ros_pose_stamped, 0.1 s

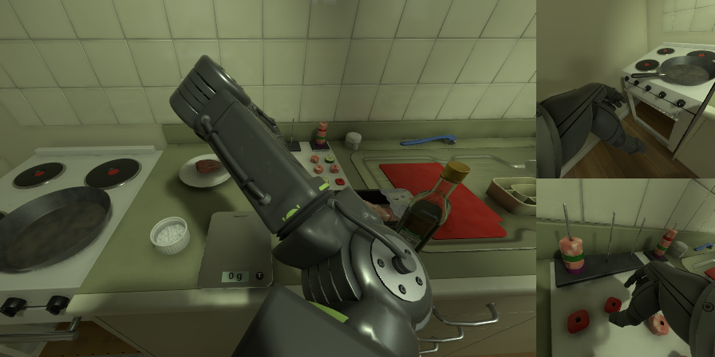R 446 -651 51, 40 -9 -91, -24 -97 0, 32, tips 12 8 105, 13 70 105, 5 36 63, -8 34 55, -18 33 50. L 459 295 211, 9 -46 -88, -98 -18 0, 72, tips 13 3 104, 18 -82 105, 4 -82 105, -11 -82 102, -23 -83 89. Base. Head -58 40. Camera 98 -72 499, 41 -65 -64, -85 -53 0
right_pose: {position: {x: 0.4462, y: -0.6506, z: 0.0507}, orientation: {x: 0.971, y: -0.117, z: 0.207, w: 0.024}}
right_gripper: {position: 0.0324}
right_thumb: {thumb_x: 0.0123, thumb_y: 0.0082, thumb_z: 0.1046}
right_index: {index_x: 0.0126, index_y: 0.0701, index_z: 0.1053}
right_middle: {middle_x: 0.0054, middle_y: 0.0364, middle_z: 0.0625}
right_ring: {ring_x: -0.0083, ring_y: 0.0341, ring_z: 0.0553}
right_little: {little_x: -0.0180, little_y: 0.0329, little_z: 0.0497}
left_pose: {position: {x: 0.4589, y: 0.2947, z: 0.2108}, orientation: {x: 0.745, y: -0.621, z: 0.188, w: 0.155}}
left_gripper: {position: 0.0724}
left_thumb: {thumb_x: 0.0127, thumb_y: 0.0030, thumb_z: 0.1042}
left_index: {index_x: 0.0180, index_y: -0.0820, index_z: 0.1049}
left_middle: {middle_x: 0.0036, middle_y: -0.0820, middle_z: 0.1052}
left_ring: {ring_x: -0.0109, ring_y: -0.0821, ring_z: 0.1020}
left_little: {little_x: -0.0232, little_y: -0.0825, little_z: 0.0887}
base: {forward: 0.0000, left: 0.0000, turn_left: 0.000}
head: {pan: -1.011, tilt: 0.696}

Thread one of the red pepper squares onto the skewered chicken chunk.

right_pose: {position: {x: 0.4470, y: -0.6506, z: 0.0483}, orientation: {x: 0.971, y: -0.117, z: 0.207, w: 0.024}}
right_gripper: {position: 0.0309}
right_thumb: {thumb_x: 0.0122, thumb_y: 0.0108, thumb_z: 0.1046}
right_index: {index_x: 0.0126, index_y: 0.0677, index_z: 0.1053}
right_middle: {middle_x: 0.0047, middle_y: 0.0367, middle_z: 0.0623}
right_ring: {ring_x: -0.0084, ring_y: 0.0342, ring_z: 0.0555}
right_little: {little_x: -0.0177, little_y: 0.0330, little_z: 0.0492}
left_pose: {position: {x: 0.4590, y: 0.2947, z: 0.2109}, orientation: {x: 0.745, y: -0.621, z: 0.188, w: 0.155}}
left_index: {index_x: 0.0181, index_y: -0.0818, index_z: 0.1049}
left_middle: {middle_x: 0.0036, middle_y: -0.0826, middle_z: 0.1052}
left_little: {little_x: -0.0231, little_y: -0.0827, little_z: 0.0886}
head: {pan: -1.009, tilt: 0.697}
